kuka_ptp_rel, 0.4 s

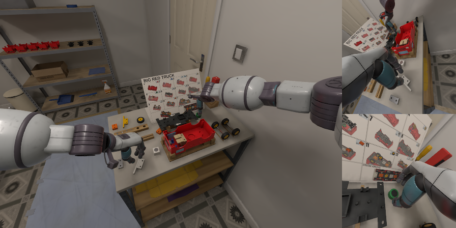R joints 109 31 -112 72 54 -46 72, 936 -180 62, 3 -1 -100, 99 -12 3, 56, tips 21 20 154, 33 96 155, 9 96 154. L joints 120 65 -124 136 40 -44 59, 526 166 121, 0 -1 -100, -83 55 0, 13, tips 22 -41 153, 33 -74 155, 9 -75 154. Torso joints 489. Base. Camera 195 2 662, 76 2 -66, 2 -100 0

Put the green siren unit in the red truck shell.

R: PTP_REL {A1 -0.37, A2 -0.06, A3 0.08, A4 -0.13, A5 -0.38, A6 0.14, A7 0.23}
R: GRIP(55.5)
L: PTP_REL {A1 0.00, A2 -0.02, A3 0.02, A4 0.04, A5 -0.03, A6 -0.06, A7 0.05}
L: GRIP(13.4)
